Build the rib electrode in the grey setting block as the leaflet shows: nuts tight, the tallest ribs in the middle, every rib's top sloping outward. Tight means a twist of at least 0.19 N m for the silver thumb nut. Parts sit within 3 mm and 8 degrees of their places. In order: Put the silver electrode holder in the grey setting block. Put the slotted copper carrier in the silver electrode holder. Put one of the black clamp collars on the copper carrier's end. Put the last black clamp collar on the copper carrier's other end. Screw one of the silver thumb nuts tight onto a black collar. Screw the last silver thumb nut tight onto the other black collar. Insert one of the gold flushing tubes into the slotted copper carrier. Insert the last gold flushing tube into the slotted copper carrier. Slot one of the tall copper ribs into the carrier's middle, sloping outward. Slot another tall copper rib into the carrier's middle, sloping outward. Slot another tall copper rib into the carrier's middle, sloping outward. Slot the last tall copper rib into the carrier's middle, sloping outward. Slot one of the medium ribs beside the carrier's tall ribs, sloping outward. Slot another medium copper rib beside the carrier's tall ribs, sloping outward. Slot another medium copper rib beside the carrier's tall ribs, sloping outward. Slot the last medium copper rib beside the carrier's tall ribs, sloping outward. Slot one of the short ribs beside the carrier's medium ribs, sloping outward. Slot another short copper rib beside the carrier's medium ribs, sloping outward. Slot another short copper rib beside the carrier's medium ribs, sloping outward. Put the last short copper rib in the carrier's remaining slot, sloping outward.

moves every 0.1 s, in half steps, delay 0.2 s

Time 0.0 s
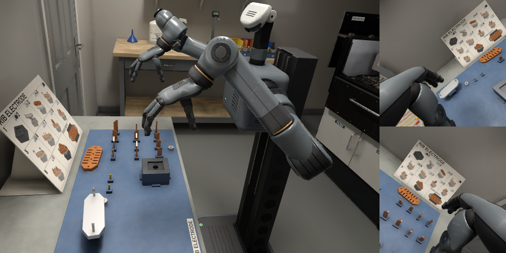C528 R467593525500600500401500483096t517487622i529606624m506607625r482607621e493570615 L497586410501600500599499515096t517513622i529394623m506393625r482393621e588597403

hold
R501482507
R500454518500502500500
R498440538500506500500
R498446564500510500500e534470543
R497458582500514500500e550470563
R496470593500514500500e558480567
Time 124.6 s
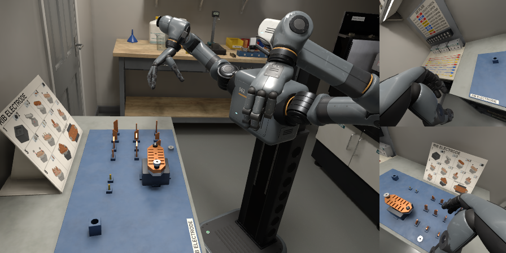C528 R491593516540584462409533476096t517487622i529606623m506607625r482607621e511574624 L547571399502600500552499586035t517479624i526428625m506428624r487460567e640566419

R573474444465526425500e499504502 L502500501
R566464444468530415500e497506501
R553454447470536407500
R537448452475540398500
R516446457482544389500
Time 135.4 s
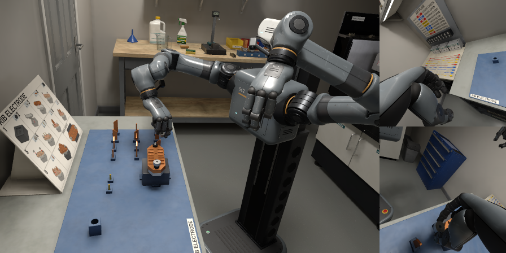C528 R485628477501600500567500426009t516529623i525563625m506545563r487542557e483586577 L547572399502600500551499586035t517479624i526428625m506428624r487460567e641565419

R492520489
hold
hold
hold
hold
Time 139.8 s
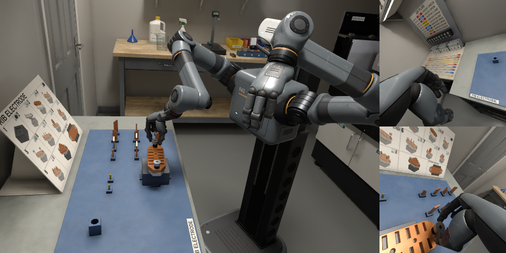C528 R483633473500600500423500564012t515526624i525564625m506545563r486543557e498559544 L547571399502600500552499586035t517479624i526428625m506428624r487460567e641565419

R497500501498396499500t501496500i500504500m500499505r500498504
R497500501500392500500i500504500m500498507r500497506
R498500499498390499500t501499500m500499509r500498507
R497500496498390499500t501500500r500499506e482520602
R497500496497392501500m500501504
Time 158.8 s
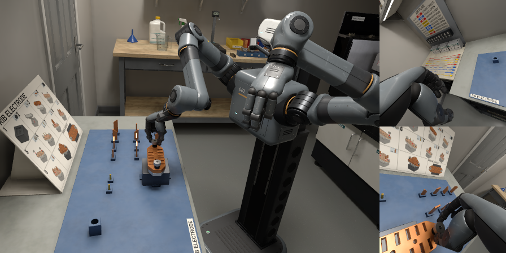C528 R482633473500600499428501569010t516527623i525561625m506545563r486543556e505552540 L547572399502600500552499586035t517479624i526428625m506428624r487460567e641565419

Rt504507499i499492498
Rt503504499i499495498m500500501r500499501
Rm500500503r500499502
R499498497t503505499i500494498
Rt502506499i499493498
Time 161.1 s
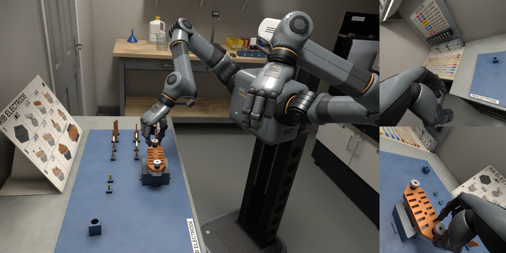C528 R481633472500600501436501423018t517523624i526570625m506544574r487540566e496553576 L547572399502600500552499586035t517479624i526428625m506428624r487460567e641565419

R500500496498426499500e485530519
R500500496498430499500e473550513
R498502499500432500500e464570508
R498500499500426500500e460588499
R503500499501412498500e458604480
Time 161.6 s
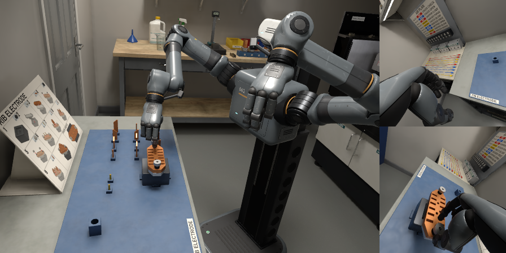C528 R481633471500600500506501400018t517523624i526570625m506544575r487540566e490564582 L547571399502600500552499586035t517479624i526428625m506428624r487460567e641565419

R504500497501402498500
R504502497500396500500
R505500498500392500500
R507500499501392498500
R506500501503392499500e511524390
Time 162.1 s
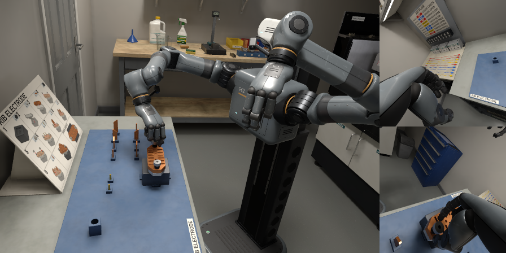C528 R482633470500600499578500438018t517523624i526570625m506544575r487540566e483584568 L547572399502600500552499586035t517479624i526428625m506428624r487460567e641565419

R504502502502392501500e522502390
R504500502502404501500
R504498502504444502500
R502500501
hold
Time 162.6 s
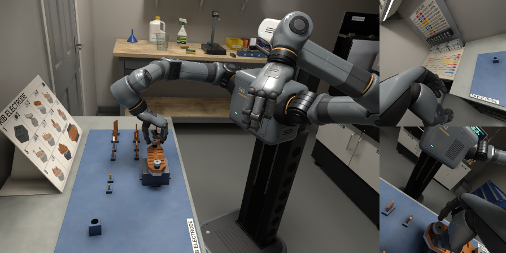C528 R483633470501600499599499516018t517523624i526570625m506544575r487540566e487587546 L547572399502600500551499586035t517479624i526428625m506428624r487460567e641565419

hold
hold
hold
hold
hold
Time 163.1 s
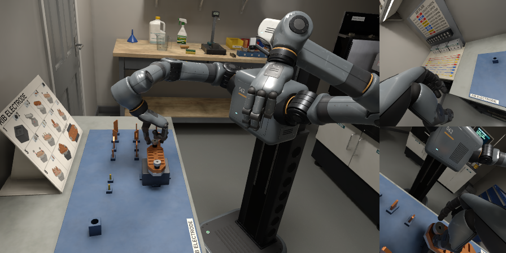C528 R483633470501600500599499517018t517523624i526570625m506544575r487540566e487587545 L547572399502600500552499586035t517479624i526428625m506428624r487460567e641565419

Rt500501500i500498500
R499500502499502502500t500505500i500494500
R500500500499504502500
R500500500500506500500t500505500i500493500
R500500500501506498500t500499500i500493500
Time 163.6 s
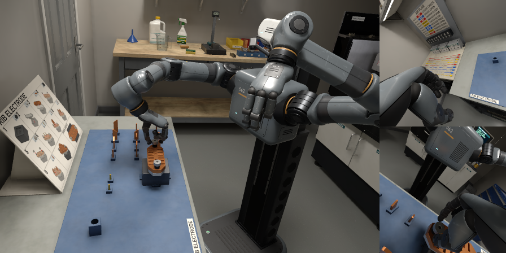C528 R483633470500600500599500516013t517525624i525565625m506544575r487540566e487587546 L547572399502600500552499586035t517479624i526428625m506428624r487460567e641565419

R500500500500514500500i500493500
R500500500500548500500t500504499i499496498e487490545
R496500500500586500500t501510498i500493497m500500498r500500498
R493500501500604500500t501513497i499490495m500500497r500500497e482480602
R495500502498608499500i499490496
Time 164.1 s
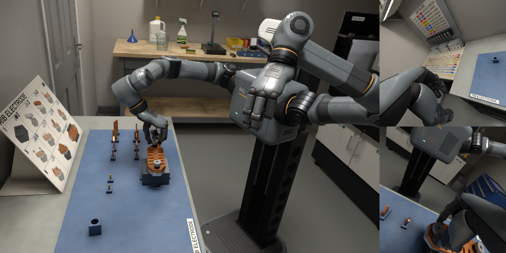C528 R482633470500600501596501470010t516527623i525562625m506544574r487540565e485586555 L547572399502600500552499586035t517479624i526428625m506428624r487460567e641565419

R497498501497608501500i499488496m500500497r500500497e500464602
R497498501497608501500t503510498i499489497m500500497r500500497
R497498501498604499500m500500497e519446576
R497498501498598499500t504510498m500500497r500500497e531418548
R499500502497588501500e543396521
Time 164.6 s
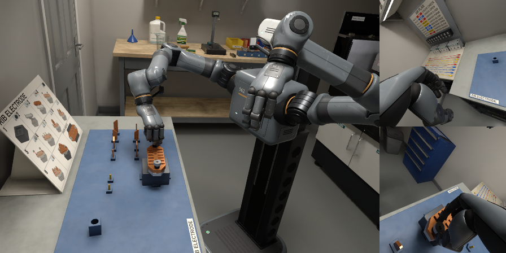C528 R481633470500600501537501407009t515527623i525561625m506544569r487540561e485575579 L547571399502600500552499586035t517479624i526428625m506428624r487460567e641565419

R501498503497578501500m500500497r500501497e544406503
R501498503498572499500
R501500503500572500500i499489496m500500497r500501498e525454486
R501500503499576502500
R501498503499580502500e512478473
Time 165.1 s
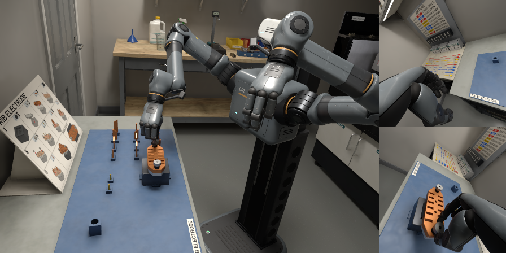C528 R481633471501600501458501409009t515527623i525561625m506544565r487542557e495555580 L547572399502600500552499586035t517479624i526428625m506428624r487460567e641565419

R502498501500590500500t504511498m500501499r500501499
R502500501502600501500e516474431
R502500501501606503500
R504498502501608503500e525478405
R504498500501610503500
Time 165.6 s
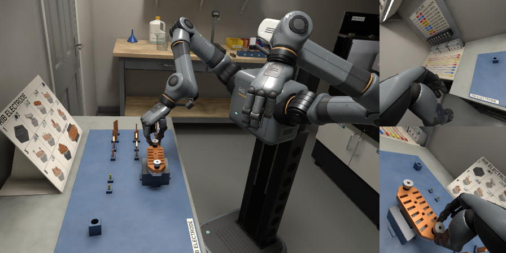C528 R481633472501600499403501475010t515526624i525560625m506545563r486543556e498549566 L547571400502600500552499586035t517479624i526428625m506428624r487460567e641565419

R504498500502610501500e530498400
R504498497502608501500
R504498497502602501500
R504498497502568501500
R504498497502526501500t505512497
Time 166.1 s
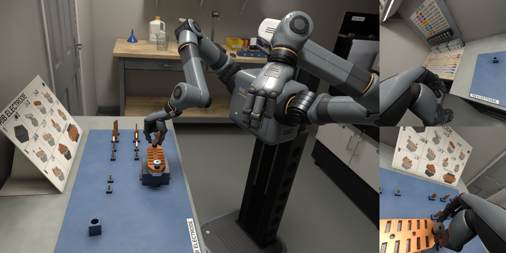C528 R482633473501600499420501560010t515527624i525560625m506545563r486543556e504550543 L547571399502600500552499586035t517479624i526428625m506428624r487460567e641565419

R501498498
hold
Rt504509498i499492497
R499500497500498500500t502503499i500497499
R498498499500496500500t500499500i500501500
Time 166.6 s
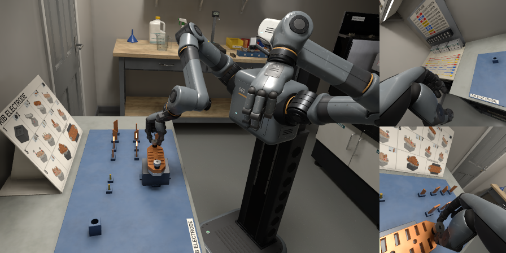C528 R482633473500600499427500569009t516527623i525561625m506545563r486543556e505551540 L547571399502600500552499586035t517479624i526428625m506428624r487460567e641565419

R498498499500494500500
R498500499500490500500t500498500i500501500
R498500499500456500500t500498500i500502500e497484528
R496500500500416500500t500495500i500506500m500500501r500500501
R497498501500396500500t501496500i501506500m500499505r500499505
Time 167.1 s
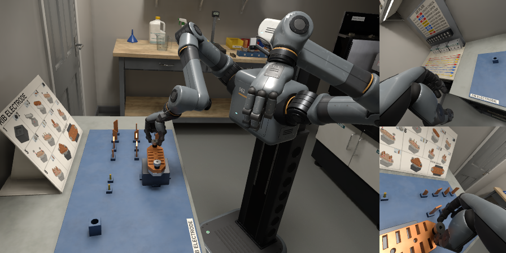C528 R482633472500600500417500556013t515525623i525564625m506545563r486543556e505550543 L547572399502600500551499586035t517479624i526428625m506428624r487460567e641565419

R497500501500392500500t501499500m500498507e476492593
R497500501498392499500m500499507r500499505
R499500497498392499500m500500506r500499505e475514598
R499500497498392499500m500501504r500499505
R499500497498394499500m500501503e483526579
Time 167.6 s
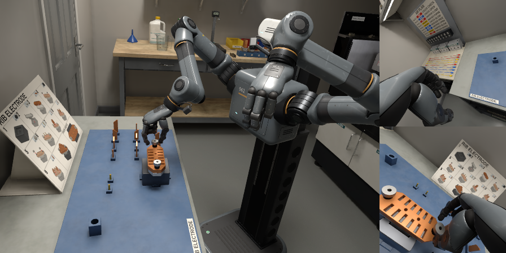C528 R481633472501600500408501462018t516523623i526570625m506543572r487541563e498549566 L547572399502600500552499586035t517479624i526428625m506428624r487460567e641565419

R499500497498402499500
R498500499498414499500m500500501r500500501
R499500497498422499500
R500500496498428499500e483528511
R500500496500430500500e468558510
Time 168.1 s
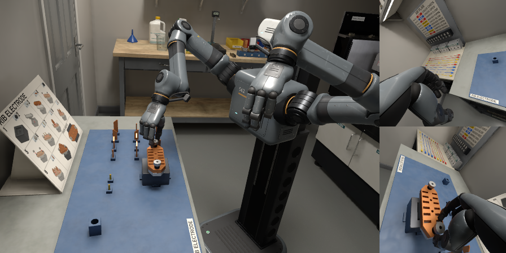C528 R481633471500600501470501405018t516523623i526570625m506544575r487540566e495555580 L547571399502600500552499586035t517479624i526428625m506428624r487460567e641565419

R498500499500428500500e459584505
R500500500500418500500e456602493
R503500499500408500500
R503500499501398498500
R506500497501392498500
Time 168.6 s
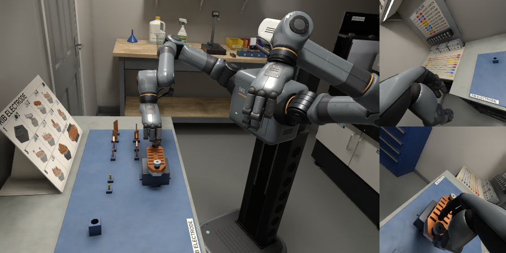C528 R481633471500600500541500409018t516523623i526570625m506544575r487540567e486575579 L547571400502600500552499586035t517479624i526428625m506428624r487460567e641565419

R506502497501392498500
R504502500502392501500e506526395
R505500503502390501500
R505498503502394501500e526502396
R504500502504428502500
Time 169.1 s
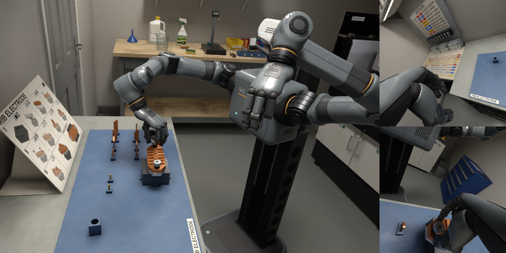C528 R483633470500600499599499485018t516523623i526570625m506544575r487540567e485586554 L547572399502600500552499586035t517479624i526428625m506428624r487460567e641565419

R502498501504470502500
hold
hold
hold
hold
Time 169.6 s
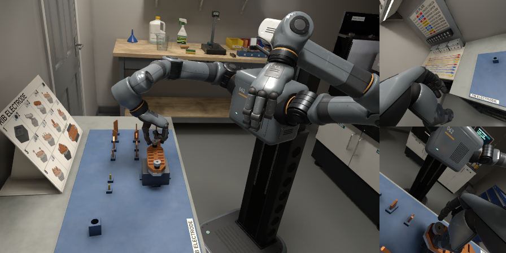C528 R483633471501600500598499518018t516523623i526570625m506544575r487540567e488586545 L547571399502600500552499586035t517479624i526428625m506428624r487460567e641565419

Rt500504500i499495500
R500500500500504500500t500505500i499494500
R499500502500506500500i499494500
R499500502500506500500t500499500i499494500
R500500500500504500500i500494500
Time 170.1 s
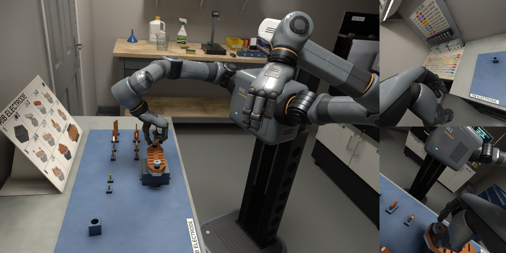C528 R483633471500600500599500515013t516525624i525564625m506544575r487540567e487585546 L547572399502600500552499586035t517479624i526428625m506428624r487460567e641565419

R500500500500512500500t501502500i500497499
R498500499500548500500t501507499i499494498m500500499r500500499e487494545
R496502498499586502500t501511498i499491496m500500497r500500497
R495500502500604500500t501511497i499490496e482480599
R495500502500608500500t502511497i499489496m500500497r500500497
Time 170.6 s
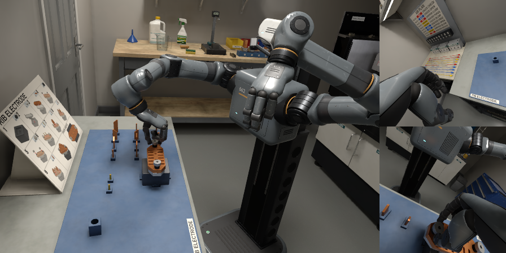C528 R483633470499600500598501480010t516526624i525561625m506544574r487540565e485584555 L547572399502600500552499586035t517479624i526428625m506428624r487460567e641565419

R496500500500608500500t503510498m500500497r500500497e502462598
R497498501498608499500i499489497m500500497r500500497
R496498503497598501500t504510498m500500497r500500497e519446571
R496500503497588501500e527434548
R498500504497584501500m500500497r500501497
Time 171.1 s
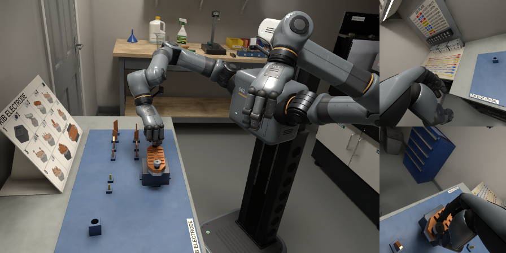C528 R481633470500600501539501408009t515527623i525561625m506544569r487540561e486574578 L547572399502600500552499586035t517479624i526428625m506428624r487460567e641565419

R498500504498578499500e530438516
R501500503498574499500
R501500503499576502500m500500497r500501498
R501500503499578502500e513472484
R501500503500580500500
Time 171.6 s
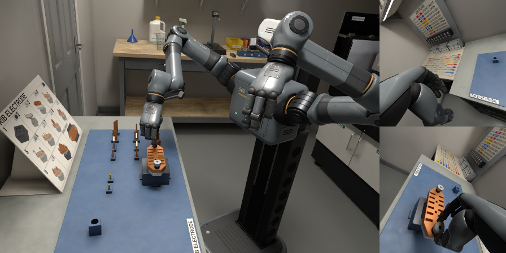C528 R481633471501600500460501408009t515527623i525561625m506544565r487542557e492560582 L547572399502600500552499586035t517479624i526428625m506428624r487460567e641565419

R502500501502590501500
R502500501502602501500e509476432
R504500502501606503500
R504500502501608503500e521478405
R504500500502610501500
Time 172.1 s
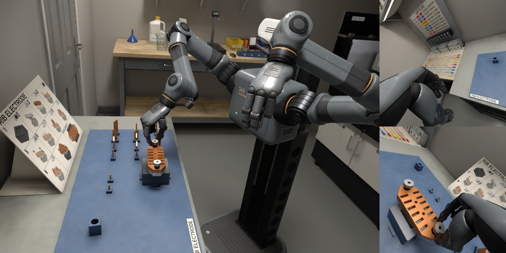C528 R481633472502600499407501464009t515527623i525561625m506544564r486542556e495554568 L547571400502600500552499586035t517479624i526428625m506428624r487460567e641565419

R504498500502608501500e528496400
R503500499502608501500
R504500497504606502500
R504498497504572502500
R502500496502530501500t505511498m500501500r500501500
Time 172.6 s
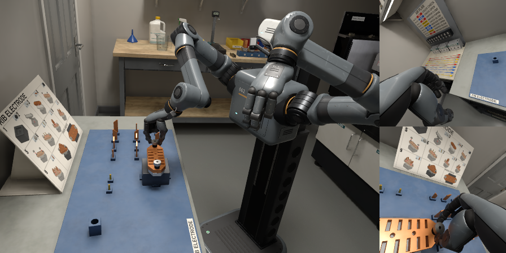C528 R482634473500600499423501564009t514527623i525561625m506544564r486542556e501554544 L547571399502600500552499586035t517479624i526428625m506428624r487460567e641565419

hold
hold
R499500497500496500500t505509498i499491497
R499500497500494500500t502504499i500496499e504492502
R499498497500494500500t499500500i500501500
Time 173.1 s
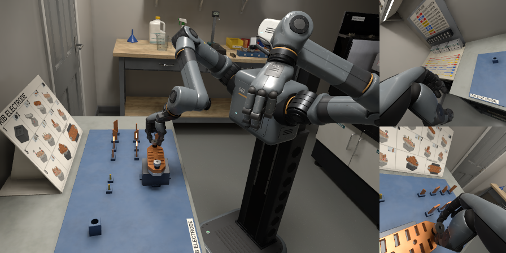C528 R482634473500600499427500568010t515527623i525561625m506545564r486543556e501555542 L547571400502600500552499586035t517479624i526428625m506428624r487460567e641565419

R499500497500486500500t499499500i500501500
R496500498500450500500t500498500i500501500
R496500500500414500500t500497500i500501500
R497500501500396500500t500495500i500504500e478488584
R497500501500392500500t502495500i501507500m500499505r500498504
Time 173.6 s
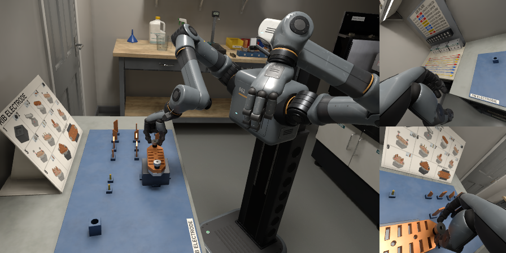C528 R481634472500600499408500538014t515524623i525563625m506545564r486543556e499553549 L547572399502600500551499586035t517479624i526428625m506428624r487460567e641565419

R498498499500392500500t502498500m500498507r500497506e478506597
R497500496498392499500t502501500m500498508r500498507
R497500496498392499500t501503500m500500506r500499506e484522591
R498500499498392499500m500501504r500500504
R499500497498402499500r500500503
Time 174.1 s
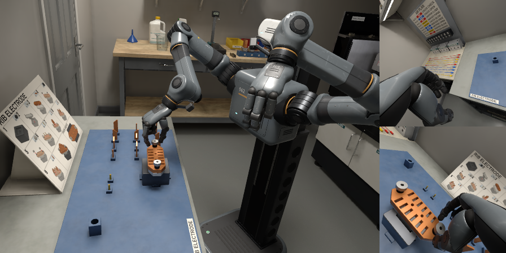C528 R481633471501600500418501443018t516522623i526570625m506543572r487540564e494555573 L547572399502600500552499586035t517479624i526428625m506428624r487460567e641565419

R499500497498414499500
R497498496498420499500m500500501
R497498496500426500500
R500500496500430500500e477546501
R502502496500428500500e464578499
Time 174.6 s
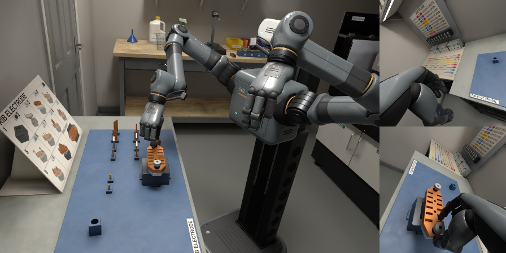C528 R481633471500600501485501401018t517523623i526570625m506544575r487540567e492560581 L547572399502600500552499586035t517479624i526428625m506428624r487460567e641565419

R501500498500416500500e460602486
R502500501501406498500
R503502499501398498500
R505500498501394498500
R507500499501390498500
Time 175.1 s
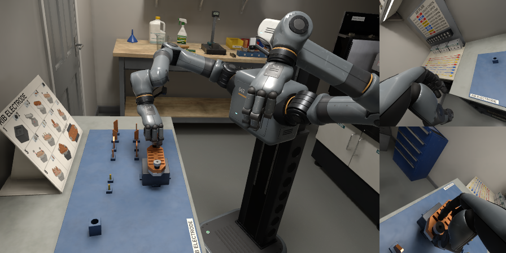C528 R481633470500600500561500421018t517523623i526570625m506544575r487540567e484581574 L547571400502600500552499586035t517479624i526428625m506428624r487460567e641565419

R504500500502390501500e509526394
R504502502502392501500e519506390
R504500502502398501500
R504498502504436502500
R502498501504476502500
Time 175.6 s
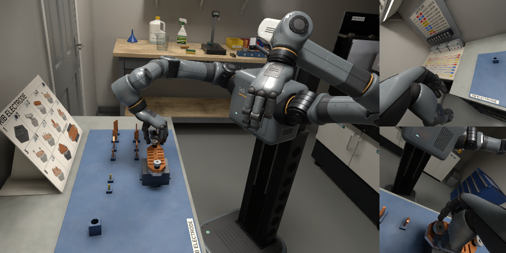C528 R483633470501600498600499507018t517523623i526570625m506544575r487540567e486588548 L547572399502600500551499586035t517479624i526428625m506428624r487460567e641565419

hold
R498500504
Rt500502500i500495499
R500500500502502501500t500505500i499493499e502490501
R500500500500504500500
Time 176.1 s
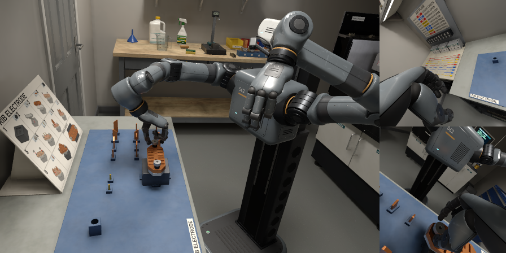C528 R483633471500600500598500518017t517523623i526569625m506544575r487540567e487588545 L547571399502600500552499586035t517479624i526428625m506428624r487460567e641565419

R500500500500506500500t500499500i500496500
R500500500500506500500i500496500
R500500500500506500500t500503500i500499500
R500500500500512500500t501508499i500496499m500500498r500500499
R498500499500548500500t501512498i500492497m500500497r500500497
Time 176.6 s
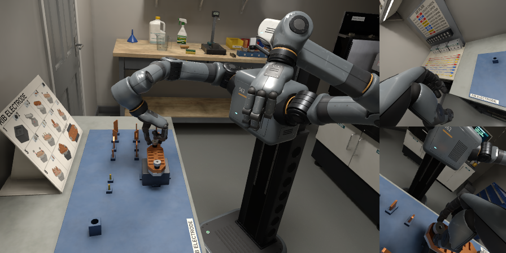C528 R483633471500600500599500513013t517524624i525563625m506544575r487540567e487587546 L547571399502600500552499586035t517479624i526428625m506428624r487460567e641565419

R496500498500586500500i499491497e479492582
R496500503500604500500t501511497i499491497m500500497r500500497
R496498503500606500500m500500497r500500497e490474604
R496500500498608499500t503510498m500500497r500500497
R497500501497606501500m500500497r500500497e510454591
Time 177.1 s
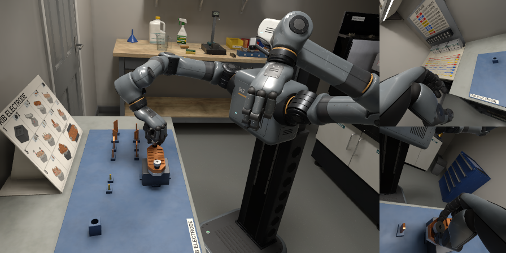C528 R482633470500600501582501443008t514528623i525562624m506544570r487540563e483583566 L547571400502600500552499586035t517479624i526428625m506428624r487460567e641565419

R497498501497602501500
R497500501500596500500i499491497m500500497r500501497e530420545
R499500502500588500500e543396518
R499498502499578502500m500500497r500501498e543406505
R499498502499572502500
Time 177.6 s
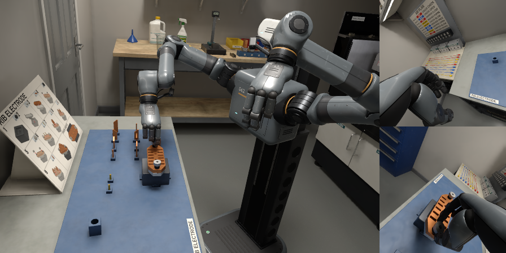C528 R481634471501600501505501400009t515528623i525562624m506544566r487541558e490565581 L547571400502600500552499586035t517479624i526428625m506428624r487460567e641565419

R499498502499572502500t504511497m500501498r500501499e524454488
R499498502499576502500
R499498502499580502500
R500498500501590503500e509480453
R500498500502600501500
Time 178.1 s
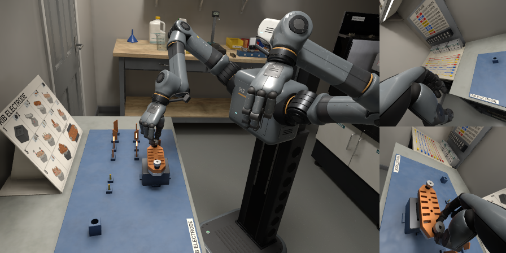C528 R481634472502600500439501421009t515528623i525562624m506545564r486542557e495554578 L547571399502600500552499586035t517479624i526428625m506428624r487460567e641565419

R502498501502606501500e521474414
R502498501503608504500
R502498501503608504500e527486397
R503498499504608502500
R503498499504610502500t505511498
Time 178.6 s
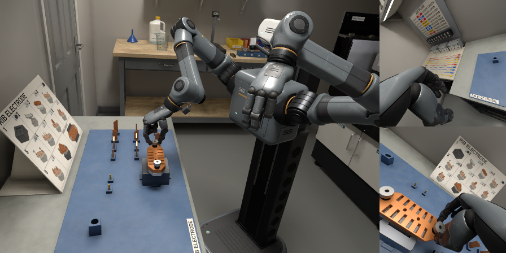C528 R481634473501600498400501505009t515528623i525562624m506545564r486542557e500549557 L547571399502600500552499586035t517479624i526428625m506428624r487460567e641565419

R503498499502604501500e525520414
R503498499503568499500
R501498498
hold
R498498499502500501500
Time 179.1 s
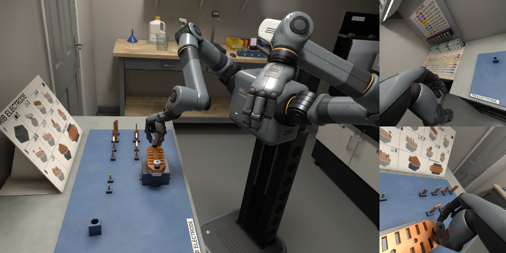C528 R482634473501600499427501569009t515528623i525562624m506545564r486542557e504552541 L547572399502600500551499586035t517479624i526428625m506428624r487460567e641565419

Rt505510498
Rt505506499i500497500m500499503
Rt503493502i501511503m500497518r500500501
Rt501476502i503532502m500519549r500499504
Rt499468500i503535500m500553556r500497507
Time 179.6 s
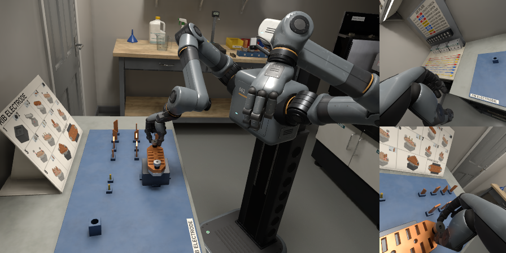C528 R482634473500600499427501569011t517527624i525564625m506543569r486542557e505552540 L547571399502600500552499586035t517479624i526428625m506428624r487460567e641565419

Rt499468497i503526498m500559541r500498507
Rt500479496i501514497m500542513r500500506
Ri501509497m500519499r500500503
Rm500510499r500500502
hold
